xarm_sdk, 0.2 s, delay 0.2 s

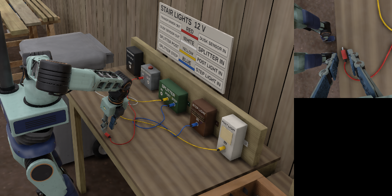R 269 -101 900, -5 34 -94, 98 18 1, 28. Base. Camera -215 -1240 1778, 44 74 -51, 87 -49 3
arm.set_servo_cartesian([269.3, -101.4, 900.3, 179.3, -20.2, 100.8])
arm.set_gripper_position(170)
base.move(0.0, 0.0, 0.0)

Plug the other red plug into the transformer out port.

arm.set_servo_cartesian([269.6, -101.2, 864.0, 179.3, -20.3, 101.1])
base.move(0.1, 0.0, 0.0)
